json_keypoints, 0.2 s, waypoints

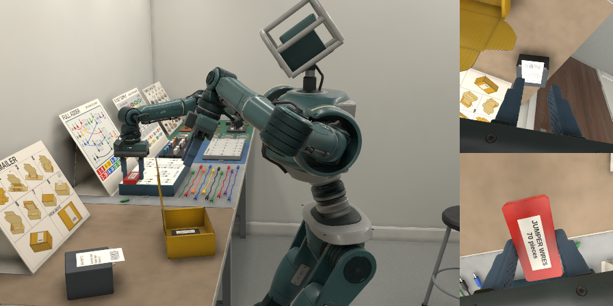R 554 -283 133, -1 0 -100, 97 -22 -1, 45. L 400 195 316, 42 2 -91, -2 100 1, 30. Base. Camera 485 1426 656, -15 -96 -25, -99 15 0
{"right": {"points": [555.6, -283.4, 253.2, 522.5, -275.9, 133.5, 586.2, -290.4, 132.8]}, "left": {"points": [349.6, 192.6, 425.2, 399.4, 219.7, 316.5, 400.4, 169.8, 316.0]}, "base": [0.0, 0.0, 0.000]}

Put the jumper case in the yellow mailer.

{"right": {"points": [554.8, -283.5, 253.8, 523.5, -276.4, 134.1, 584.4, -290.2, 133.6]}, "left": {"points": [348.6, 192.6, 425.5, 398.6, 219.7, 316.9, 399.6, 169.8, 316.4]}, "base": [-45.4, 11.5, -0.001]}
